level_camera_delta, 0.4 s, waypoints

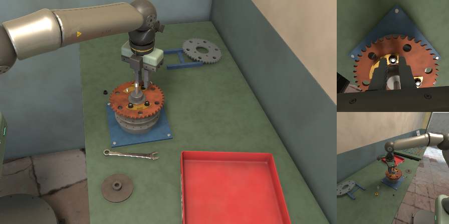R -48 643 731, 0 100 0, 90 0 -43, 17. Camera 777, 3 73 69, 100 -4 0

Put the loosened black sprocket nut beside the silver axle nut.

R500501499500602500500
